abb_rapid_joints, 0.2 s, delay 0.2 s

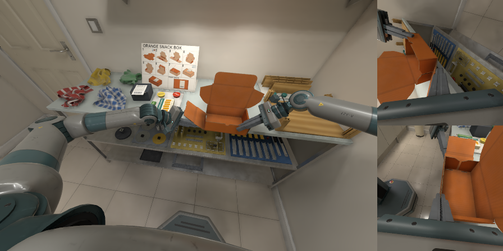R joints 86 54 -98 102 -58 51 -59, 590 -168 904, -1 68 -73, 100 2 0, 2. L joints 58 50 -75 121 -124 38 -68, 594 67 880, 42 -70 -58, -40 43 -81, 0. Torso joints 668. Base. Head 10 48. Camera 133 14 1392, 66 12 -75, 17 -98 0
T_ROB_R: MoveAbsJ [86.3,54.2,-98.3,102.0,-58.4,51.2,-58.6], vmax, fine, tool0;
T_ROB_R: g_MoveTo 2.5;
T_ROB_L: MoveAbsJ [58.5,50.1,-75.2,121.3,-124.4,38.1,-67.8], vmax, fine, tool0;
T_ROB_L: g_MoveTo 0.0;
Set_torso [668.4];
Set_base [0.0,0.0,0.0];
Set_head [10.1,48.0];

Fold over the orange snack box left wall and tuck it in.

T_ROB_R: MoveAbsJ [86.7,53.7,-98.6,101.7,-59.0,52.2,-58.5], vmax, fine, tool0;
T_ROB_R: g_MoveTo 0.0;
T_ROB_L: MoveAbsJ [73.0,40.5,-79.0,118.0,-118.4,61.7,-69.8], vmax, fine, tool0;
Set_base [-0.1,0.0,0.0];
Set_head [10.2,47.9];
